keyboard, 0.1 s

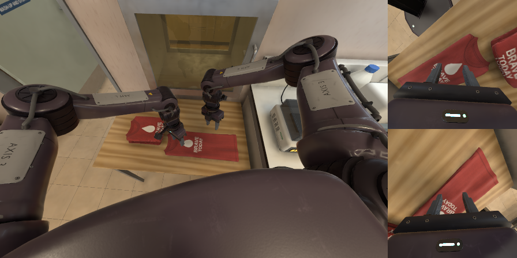R 105 620 396, 11 98 -15, 73 -18 -66, 49. L -82 619 300, 9 99 -11, -73 14 67, 52. Base. Camera 740, 0 86 51, 100 0 0

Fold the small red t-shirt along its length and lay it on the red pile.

R> a3 f4 q3 j1 z3 L> d9 f4 s2 i1 q3
